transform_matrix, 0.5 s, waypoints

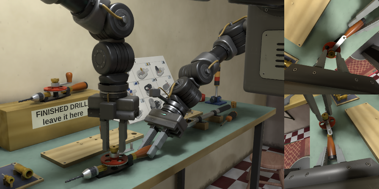R 444 104 725, -2 76 -65, 100 2 -1, 24. L 441 215 769, 0 1 -100, -85 -53 -1, 30. Camera -98 621 1033, 72 -66 -20, -68 -74 0
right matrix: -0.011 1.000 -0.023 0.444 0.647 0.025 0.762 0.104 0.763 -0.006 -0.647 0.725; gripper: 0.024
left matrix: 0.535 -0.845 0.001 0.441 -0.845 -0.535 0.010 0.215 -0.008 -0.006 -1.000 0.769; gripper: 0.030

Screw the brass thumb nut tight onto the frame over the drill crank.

right matrix: -0.013 1.000 -0.021 0.444 0.647 0.024 0.762 0.104 0.763 -0.004 -0.647 0.725; gripper: 0.016
left matrix: 0.974 0.224 -0.003 0.440 0.225 -0.974 0.003 0.215 -0.003 -0.003 -1.000 0.769
